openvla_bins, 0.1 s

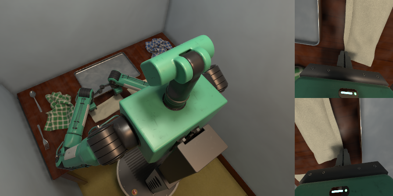R -226 -30 1339, -9 48 87, -56 -75 36, 2. L -380 76 1265, -8 48 87, 56 75 -36, 2. Base. Camera 1996, 9 -49 -87

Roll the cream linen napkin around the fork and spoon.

127 128 130 128 128 128 0 128 128 129 128 128 128 0 128 128 128
